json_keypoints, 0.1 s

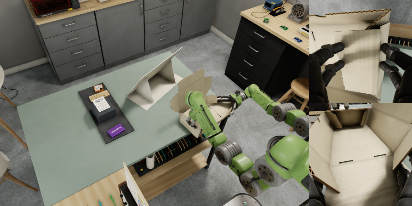R 613 -117 892, 11 97 -23, 99 -11 0, 126, tips 18 -86 139, 18 83 141, -18 72 147, -18 -73 146. L 572 110 947, 2 -30 -95, -4 95 -30, 61, tips 19 42 147, 18 -35 146, -18 -38 147, -18 44 147. Base. Camera -27 791 2075, 57 -35 -75, -51 -86 1
{"right": {"points": [600.2, -232.9, 918.9, 540.5, -108.7, 891.6, 685.7, -124.7, 892.0], "thumb": [18.2, -86.3, 138.9], "index": [18.4, 83.5, 141.1], "middle": [-18.4, 72.5, 146.7], "ring": [-18.4, -73.4, 146.1]}, "left": {"points": [569.7, 146.2, 1061.2, 569.8, 148.3, 934.5, 573.2, 71.3, 959.1], "thumb": [18.5, 41.7, 147.1], "index": [18.4, -35.2, 146.4], "middle": [-18.4, -37.8, 146.7], "ring": [-18.4, 44.4, 146.5]}, "base": [0.0, 0.0, 0.000]}

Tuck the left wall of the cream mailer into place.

{"right": {"points": [599.9, -231.0, 918.2, 541.5, -106.2, 890.7, 686.5, -123.8, 891.0], "thumb": [18.2, -84.3, 139.9], "index": [18.4, 82.1, 141.9], "middle": [-18.4, 76.4, 144.7], "ring": [-18.4, -76.4, 145.1]}, "left": {"points": [569.4, 145.8, 1058.9, 569.3, 146.9, 932.4, 572.5, 70.9, 957.0], "thumb": [18.5, 40.7, 147.1], "index": [18.4, -36.2, 146.4], "middle": [-18.4, -38.7, 146.8], "ring": [-18.4, 41.4, 146.5]}, "base": [-0.2, 0.1, 0.000]}
